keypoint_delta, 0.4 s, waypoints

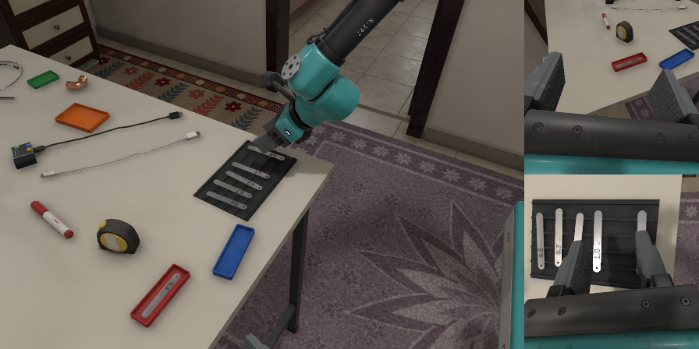R 1 605 729, -67 71 21, 34 4 94, 49. L -58 474 173, -64 12 76, 75 30 59, 94. Camera 694, -1 70 71, 100 2 0

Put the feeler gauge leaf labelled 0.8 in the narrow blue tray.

R509512514502504528525499527 L500500500
